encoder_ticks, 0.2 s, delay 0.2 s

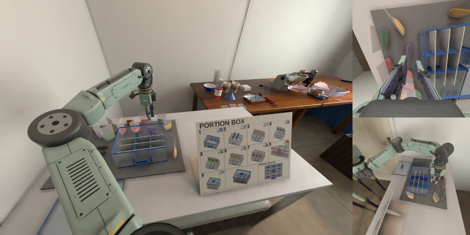R joints -33 109 86 77 -108 -98 63, 800 -72 150, -1 0 -100, -95 31 1, 20. Torso joints 618. Base. Camera 238 -30 542, 75 -27 -60, -34 -94 0
1668,3289,3029,2924,817,931,2762,20,618,0,0,2048

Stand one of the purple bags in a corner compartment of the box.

1681,3279,3036,2910,832,939,2770,20,618,0,0,2048
